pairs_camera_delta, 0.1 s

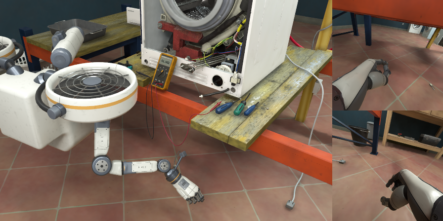R 142 391 1353, 41 68 61, 63 27 -73, 18, tips 15 23 124, 15 70 125, 6 44 74, -10 40 66, -22 39 59. L -374 85 1718, 71 64 30, -20 59 -79, 0, tips 33 -78 94, 28 -110 122, 6 -40 64, -10 -38 59, -22 -38 55. Camera 1238, 1 -85 -53

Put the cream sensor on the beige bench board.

R: position x=+3 y=+7 z=+54 rotation rx=-0.3 ry=-8.0 rz=-3.4 grip=-1 thumb thumb_x=+0 thumb_y=+0 thumb_z=+0 index index_x=+0 index_y=+0 index_z=+0 middle middle_x=+0 middle_y=+0 middle_z=+0 ring ring_x=+0 ring_y=+0 ring_z=-1 little little_x=+0 little_y=+0 little_z=+0 | L: position x=+0 y=+0 z=+0 thumb thumb_x=+0 thumb_y=+0 thumb_z=+1 index index_x=+0 index_y=+0 index_z=+0 middle middle_x=+0 middle_y=+0 middle_z=+0 ring ring_x=+0 ring_y=+1 ring_z=+0 little little_x=+0 little_y=+0 little_z=+0
